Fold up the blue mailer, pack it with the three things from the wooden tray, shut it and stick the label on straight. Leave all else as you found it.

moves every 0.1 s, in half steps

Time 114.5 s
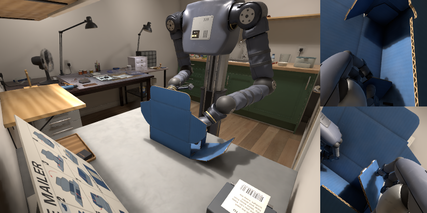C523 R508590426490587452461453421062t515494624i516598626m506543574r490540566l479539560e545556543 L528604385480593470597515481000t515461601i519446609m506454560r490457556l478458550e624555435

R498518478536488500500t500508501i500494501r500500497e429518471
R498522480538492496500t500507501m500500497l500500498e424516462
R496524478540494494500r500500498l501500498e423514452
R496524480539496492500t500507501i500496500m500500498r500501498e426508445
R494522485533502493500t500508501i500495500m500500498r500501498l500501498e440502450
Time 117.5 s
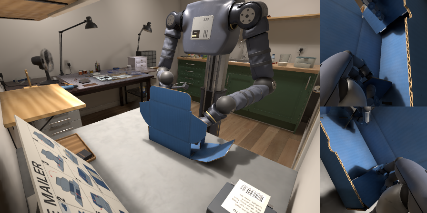C523 R503598427493600507487506401067t515491624i514603624m506543573r490540566l479539559e501557526 L528604385480593470597515481000t515461602i519446609m506454560r490457556l478458550e624554435

R474512505499462494500i500494501
R474512505499464494500i500494502
R478512504502478496500i500492502m500500502
R486514501502492498500i500490503
Ri500489502m500500502
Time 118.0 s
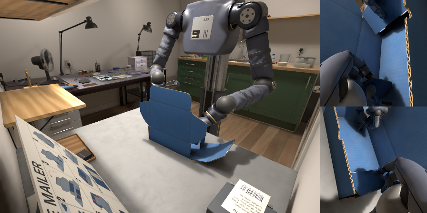C523 R499598428494600503512504401066t515491624i515601625m506543573r490540566l479539559e491553528 L528604385480593470597515481000t515461602i519446609m506454560r490457556l478458550e624554435

Ri500489502
Ri500489502m501500503
R488514499504496498500t500508500i500497501m500500501
R485516495504484498500t500512500i499500500
R483516492504474498500t500511500i500501500
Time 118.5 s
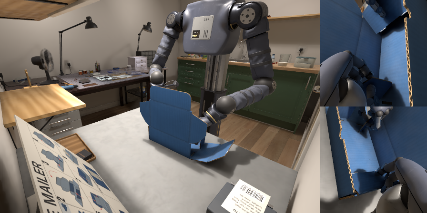C523 R499598428494600502518503402057t515499625i515598626m506543573r490540566l479539559e489552528 L528604385480593470597515481000t515461602i519446609m506454560r490457556l478458550e624554435

R483516490504470496500t500507500 L498534496
R483516488504470496500t500500501i500494501m500501501
R484516486504470496500t500502501i500491502m500501500r500500498l500500498
R484516486504470496500t500503500i500491501m500501499r500500497
R484516486504468496500i500492501m500501499l500500498
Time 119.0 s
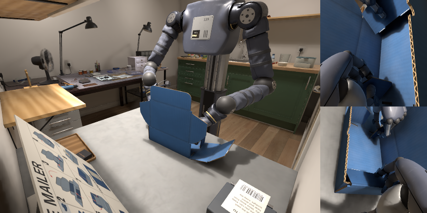C523 R497599425496600500545502411049t515506625i515595627m506543570r491540564l479539558e481548523 L528604385480593470597515481000t515461602i519446609m506454560r490457556l478458550e624554435

R484516486504468496500r499501498l500501498
R484516486502470496500t500502500i500494500r499501498
R485514488502470496500t500502500m500500501
R485514488504470496500t500503500i500495500r500500499
R487514487504476496500t500503500i501494500m500500501r500500499l500500499
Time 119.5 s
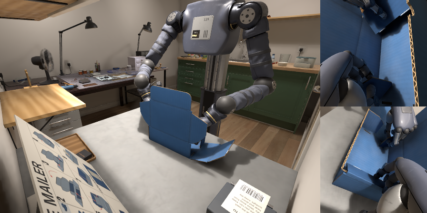C523 R495599423499600499569500427043t515509625i515591626m506544567r490541562l478540556e476544516 L528604385480593470597515481000t515461602i519446609m506454560r490457556l478458550e624554435

R491514489502486498500t500503500
R495514490t500503500i500494500
R497514490t500503500i500494500l501500500
R499514490504500500500t500503500i500494500
R501512490t500504499i500493499
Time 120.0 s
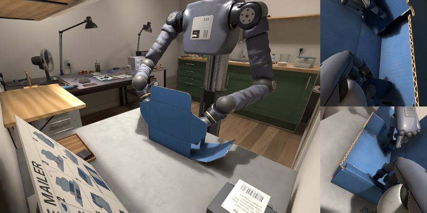C523 R495599421500600499573499432036t516514625i515586626m506544566r490541561l479540555e477543513 L528604385480593470597515481000t515461602i519446609m506454560r490457556l478458550e624554435

R501512490
R501512490t500505499i500493499
R499510490t500506500i500492500
R501510490t500506500i500492500
R501510490t500505500i500492500
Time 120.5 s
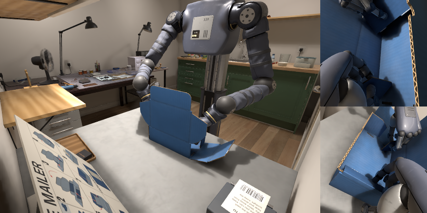C523 R496600420500600499573500432025t516521624i515579625m506544566r490541561l479540555e477543512 L528604385480593470597515481000t515461602i519446609m506454560r490457556l478458550e625554435

R501510490t500505499i501492499
Rt500505499i501492499
R497508492t500504499
Rt500503500i500494500
Rt500502500i500494499
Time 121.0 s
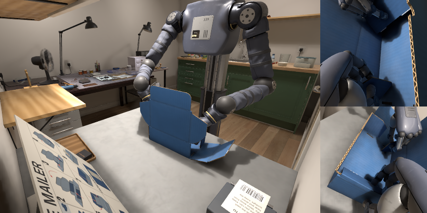C523 R497600419500600500573500432016t516528623i516573625m506544568r490541561l479540555e478543511 L528604385480593470597515481000t515461602i519446609m506454560r490457556l478458550e625554435

Rt500502500i500494499
Rt500502500i501493499
Rt500502500 L500530496
Rt500502500 L500522496
Rt500503499i500494499 L500514496
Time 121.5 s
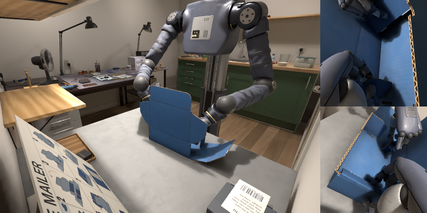C523 R497600419500600500573500432014t516529623i516571625m506544568r490541561l479540555e478543511 L528604385480593470597515481000t515461602i519447609m506454560r490457556l478458550e625554435

Ri500494499 L498508496
R496506498t500504499i500494499 L498504496
Rt500506499 L498504498
Rt500508499i501494499m500500499r500500499l500500499
Rt500509498i501492499
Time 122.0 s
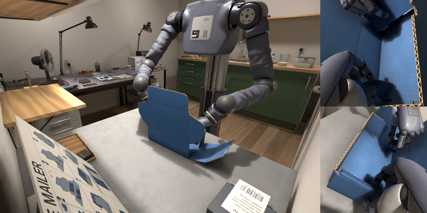C523 R497601419500600500573500432012t516529624i516569625m506544568r490541561l479540555e478543511 L528603384481594472597514480000t516460603i519447609m506455561r490457556l478458551e625554434

Rt500510497i501491498m500500498r500501498l500500498
Rt501512497i501489498l500500499
Rt501513496i501489497m500499499
R496504500t501514496i501488497m500499500r500500501
R496506500500502500500t501516496i501487497l501500501
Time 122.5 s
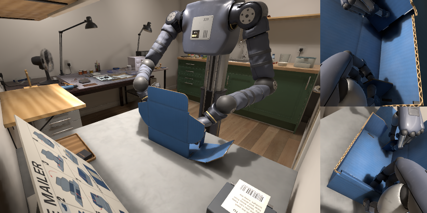C523 R497601419500600500573500432011t516530623i516566625m506545567r490542559l478540553e478543511 L528603384481594472597514481000t516460603i519447609m506455561r490457556l478458551e625554434

Rt501517495i502486496
R496508498t501518494i502486496
R494508499500502498500t501519494i502485496r500500499
Rt502520493i502484495l500500499
R494510501t502521493i502484495m500499500
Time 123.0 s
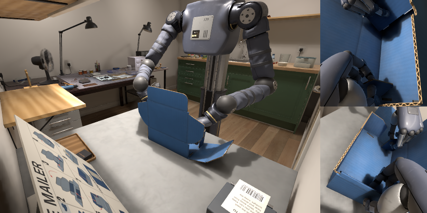C523 R496601419500600500572500431009t516531624i516564625m506545566r490542559l479540554e478543511 L528603384481594472597514480000t516460603i519447609m506455562r490457556l478458551e625554433

R492510501t502522492i502483494m500499499l500501499
Rt502524491r500500499
Rt502525491i502483494m500499499
R494510501500502498500
Rt502526490i503483494m500499499r500501499l500500499
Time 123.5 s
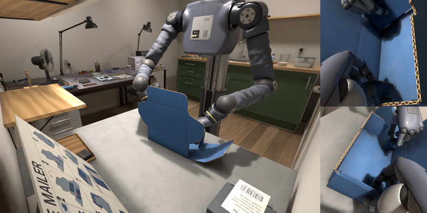C523 R496601419500600500572500431007t516532624i516561624m506546565r490542558l478541553e477543511 L528603384481594472597514480000t516460603i519447609m506455562r490457556l478458551e625554433

Rt502527488i503483493
R498510498t502527488i503481492m500499500r500501499
Rt502527488i503480492m500499500r500500499
Rt503528487i504479491 Lt504483490i504519484m500500501
hold
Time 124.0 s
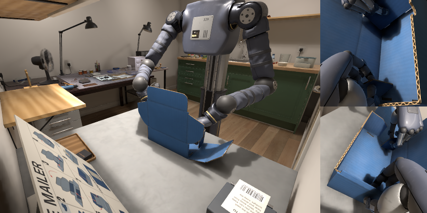C523 R496601419500600500572500431005t517534623i516561624m506546563r490542557l478541552e477543511 L528603384481594472597514480000t515460603i519447609m506455562r490457556l478458551e625554433

Rt502529487i504478491m500499499r500501499l500501499
R500510498500502500500t503530486i504477490
R500510498504500504500t503531485i504476489
R500510496509500507500
R500510496511500509500
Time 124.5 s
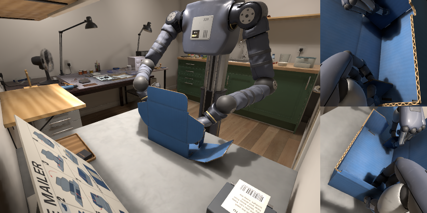C523 R495601419497600503572505431003t517535622i516561624m506545562r490543556l478542551e477542510 L528603384481594472597514480000t515460603i519447609m506455562r490457556l478458551e625554433

R500510496511502511500
R502510496511500511500
R502510496511500511500
R502510496513500511500
R502510496513500511500
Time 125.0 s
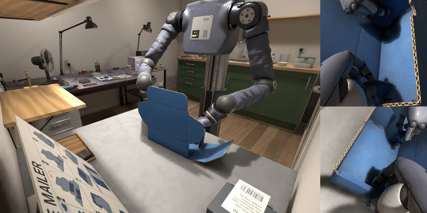C523 R495601420486598513571519432001t517536622i516560623m506545562r490543556l478542551e478541505 L528603384481594472597514480000t515460603i519447609m506455562r490457556l478458551e625554433

R502512496513500513500
R500512498513500513500
R500512498513500513500
R500512498511500513500
hold
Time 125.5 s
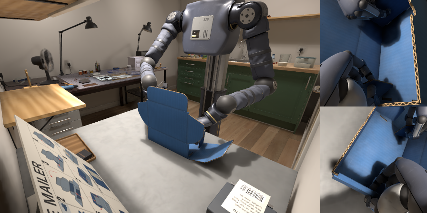C523 R495602420476594523568534435000t517536622i516558622m506545562r490543556l478542551e479539499 L528603384481594472597514480000t515460603i519447609m506455562r490457556l478458551e625554433

R498510500504502504500
Ri504480491
hold
L498502498500500500500
hold
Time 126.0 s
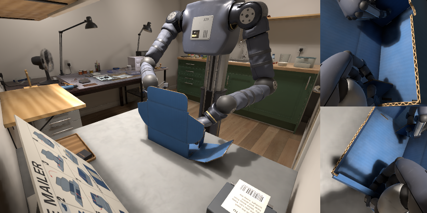C523 R495602420475594524567535435000t517536622i516558622m506545562r490543556l478542551e479538499 L528603384481594472597514481000t515460603i519447609m506455562r490457556l478458551e625554434

hold
hold
L498502498t504483489i504519485
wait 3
Li504518486
Lt502492495i502509494
Lt500501500i500501500
Lt500502500i500499500
Lt500503500i500497500
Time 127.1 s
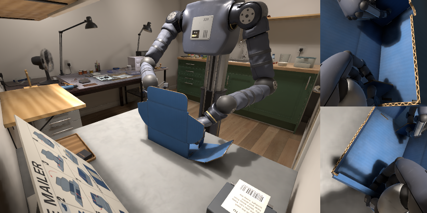C523 R495602420475594524567535435000t517537622i516558622m506545562r490543556l478542551e479538499 L528603384481594472597514480000t515462603i519446610m506455562r490457556l478458551e625554434

Lt500504502i500495500
Lt500509502i499489499m500501503r500502502l500501502
Lt501511503i499488499m500501505r500503504l500501503
Lt502510503i499492499m500501510r500502507l501502506
Lt501504501i499497499m500500510l500501503
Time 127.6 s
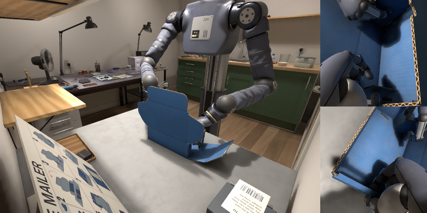C523 R495602420475594524567535435000t517537622i516559623m506545562r490543556l478542551e479538499 L528603384481594472597514480015t516475607i518433608m507457568r490460562l479460555e625554433

Lt501499500r500501503
Lm499499508r500500502l500500502
Lm499499509r500500502
Lm499498509r500500502
Lm500498509r500500502l500500502
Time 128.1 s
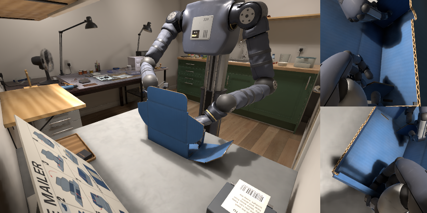C523 R495602420475594524567535435000t517537622i516559623m506545562r490543556l478542551e479538499 L528602384480594472597515480013t517473607i517433608m506456574r490460565l478460558e625554434

L502494496502500498500
R500510498 L502468496m500499507
L498444498m500499504l501501501
L498432502502500500500m500501496
L500438520508498503500m500501493
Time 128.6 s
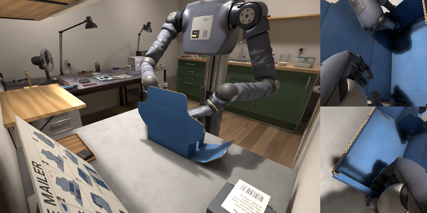C523 R495602420475594525567535435000t517537622i516558622m506545562r490543556l478542551e479538498 L528590385481594473597514481013t517473607i517433608m506456579r490460566l479461560e626553432

L503452546519494508500e511502527
L505466570528492513500e516506553
L505472584530490517500
L503476588532490519500
L503478590534490519500
